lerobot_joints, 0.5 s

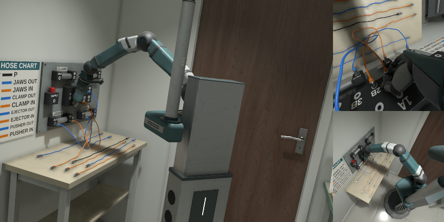R joints -37 48 78 31 -119, 629 376 242, 78 -8 -62, -51 49 -71, 8, tips 18 31 107, 18 63 108, 7 44 68. Torso joints 746. Base. Camera -1212 879 602, 85 -50 -18, -48 -86 15
{"j1.pos": -36.5, "j2.pos": 47.5, "j3.pos": 77.9, "j4.pos": 31.4, "j5.pos": -118.8, "grip.pos": 8, "thumb_x.pos": 18.2, "thumb_y.pos": 31.2, "thumb_z.pos": 106.6, "index_x.pos": 17.7, "index_y.pos": 63.3, "index_z.pos": 108.0, "middle_x.pos": 6.6, "middle_y.pos": 44.1, "middle_z.pos": 68.1, "t1.pos": 746.2, "forward.pos": 0.0, "left.pos": 0.0, "turn_left.pos": 0.0}

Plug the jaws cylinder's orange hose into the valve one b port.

{"j1.pos": -36.4, "j2.pos": 45.8, "j3.pos": 81.2, "j4.pos": 29.7, "j5.pos": -118.9, "grip.pos": 7, "thumb_x.pos": 17.7, "thumb_y.pos": 31.5, "thumb_z.pos": 106.6, "index_x.pos": 17.7, "index_y.pos": 62.3, "index_z.pos": 108.1, "middle_x.pos": 6.6, "middle_y.pos": 43.6, "middle_z.pos": 73.2, "t1.pos": 746.1, "forward.pos": 0.0, "left.pos": 0.0, "turn_left.pos": 0.0}
